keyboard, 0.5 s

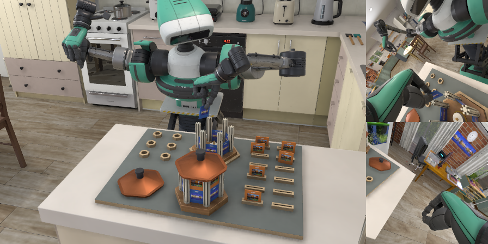R -403 431 1300, 0 100 0, -38 0 -92, 0, tips 13 41 124, 19 51 125, 6 44 68, -10 41 60, -21 40 55. L 58 526 1112, -17 98 -3, 74 11 -66, 0, tips 15 -38 125, 17 -51 125, 6 -44 65, -10 -42 59, -22 -41 53. Base. Camera 718, -1 47 88, 100 3 0

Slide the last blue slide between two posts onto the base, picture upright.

L> a1 f7 w2 k2 q3 l3
